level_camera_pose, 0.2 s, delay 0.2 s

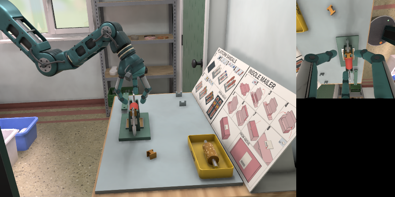R -63 336 862, 2 99 10, -85 -4 53, 67, tips 0 -35 152, 29 17 153, -49 28 152. Base. Camera 1413, -1 37 93, 100 4 0
R484584466502599510415496553067t500500500i500500500m500500500 B500500500

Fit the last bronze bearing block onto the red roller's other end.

R490590450512599500432508573077t500493500i507503500m499500500
